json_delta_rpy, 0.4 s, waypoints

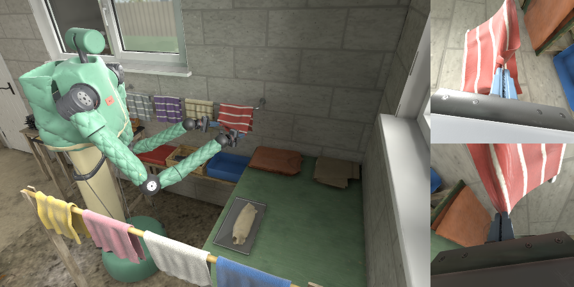R 907 140 1072, 67 71 -22, 15 16 97, 2. L 738 249 1105, 93 31 -19, -23 7 -97, 2. Base. Camera 828 -1395 1974, -6 85 -53, 100 4 -6

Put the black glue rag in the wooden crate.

{"right": {"position": {"x": 7.6, "y": 26.1, "z": -27.6}, "rotation": {"roll": -0.6, "pitch": 0.6, "yaw": -0.8}, "grip": 0.03}, "left": {"position": {"x": 4.8, "y": 19.6, "z": -21.7}, "rotation": {"roll": 0.7, "pitch": 0.7, "yaw": 1.8}, "grip": 0.03}, "base": {"forward": 0.0, "left": 0.1, "turn_left": 0.0}}
